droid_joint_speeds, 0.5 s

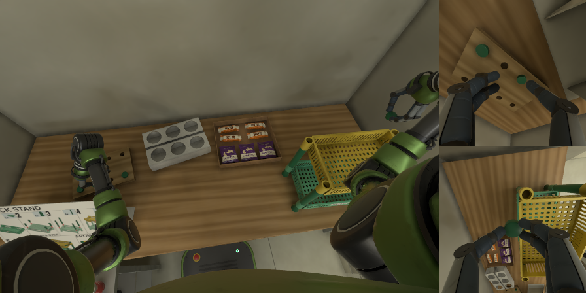R joints 57 39 92 35 -104 142, 459 -675 392, 2 3 -100, -100 1 -2, 21, tips 0 -21 145, 12 18 145, -12 17 146. L joints 21 13 87 -41 -107 -69, 487 462 125, 11 13 -99, -74 67 0, 44, tips 0 31 145, 12 -30 147, -12 -30 147. Torso joints 742. Base. Camera 101 -12 931, 50 -7 -86, -14 -99 0

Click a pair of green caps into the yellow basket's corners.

[0.15, -0.08, -0.06, 0.18, 0.08, -0.27, 0.96, 0.000, 0.000, 0.000, 0.000, 0.000, 0.000, 0.000, 0.000, 0.000, 0.18, 0.32, -0.69, 0.18, 0.15, 0.16, 0.65, 0.000, 0.000, 0.000, 0.000, 0.000, 0.000, 0.000, 0.000, 0.000, 0.000, 0.000, 0.000, 0.002]
